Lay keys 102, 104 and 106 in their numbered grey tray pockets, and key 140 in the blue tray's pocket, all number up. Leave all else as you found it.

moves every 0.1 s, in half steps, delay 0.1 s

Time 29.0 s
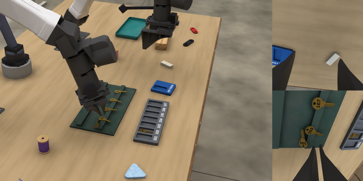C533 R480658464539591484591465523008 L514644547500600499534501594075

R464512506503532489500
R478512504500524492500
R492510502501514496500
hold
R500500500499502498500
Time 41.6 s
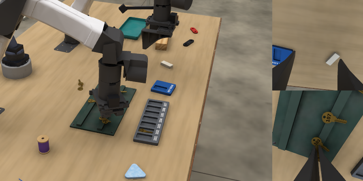C533 R481663468498600497594503535005 L514644547500600499533501594075

R540482507490466493500
R542488507490464493500
R544494508490462493500
R544496508490460493500
R542498507490460493500
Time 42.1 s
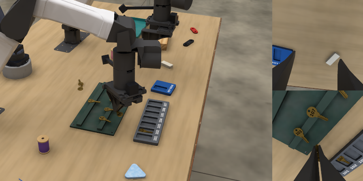C533 R491659469506599490582501558005 L514644547500600499533501594075

R542500507491462490500
R543502506491462490500
R546504507493462490500
R546506507493460490500
R543510506494460487500
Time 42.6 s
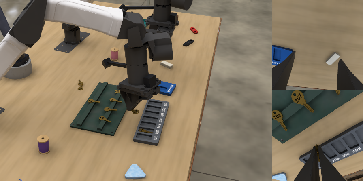C533 R501659471517598486560501580005 L514644547500600499533501594075

R542512507494462487500
R540516509494464487500
R536520510497466488500
R525518507497474490500
R514516504498482494500
